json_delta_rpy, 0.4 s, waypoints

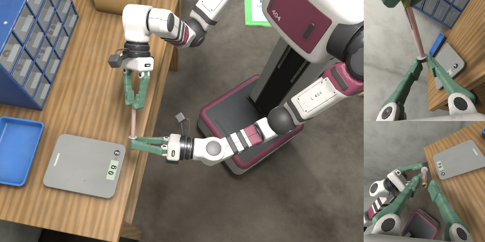R 566 -70 966, 49 59 -65, 30 -81 -51, 20. L 615 5 893, 76 -64 0, -42 -49 -77, 11. Camera 683 283 1722, -23 -29 -93, -83 56 3

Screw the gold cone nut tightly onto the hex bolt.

{"right": {"position": {"x": -0.8, "y": 0.1, "z": -0.2}, "rotation": {"roll": -2.8, "pitch": -3.3, "yaw": 3.4}, "grip": 0.08}, "left": {"position": {"x": -0.1, "y": 0.1, "z": 0.2}, "rotation": {"roll": -0.1, "pitch": 0.0, "yaw": 0.0}, "grip": 0.00}}
